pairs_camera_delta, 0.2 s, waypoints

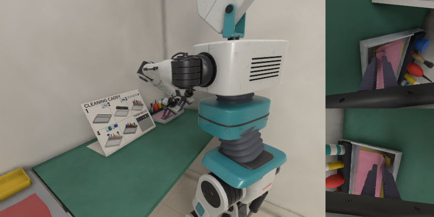R 131 5 1355, -41 68 60, 70 66 -27, 14. L 20 59 1209, -25 55 80, -81 -57 14, 14. Base. Camera 480, -5 -95 -32

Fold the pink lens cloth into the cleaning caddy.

R: position x=+4 y=-10 z=-10 rotation rx=+0.0 ry=+0.0 rz=+0.0 | L: position x=+3 y=-10 z=-9 grip=+3 | base forward=+0 left=+0 turn_left=+0.0
